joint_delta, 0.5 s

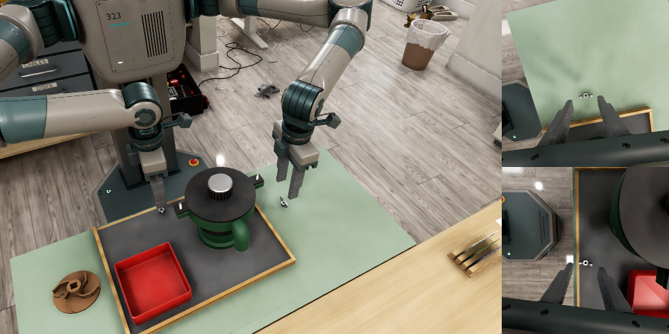R joints 96 32 -97 116 -87 84 2, 524 -112 84, 0 0 -100, 99 -15 0, 51. L joints 100 34 -105 95 -83 80 145, 639 183 79, -1 0 -100, 100 -8 -1, 51. Torso joints 586. Base. Camera 1121 -231 781, -59 37 -72, 49 87 5

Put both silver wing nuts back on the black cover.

R491501496500488494500500 L496498483501494479502500 T499 B500500500
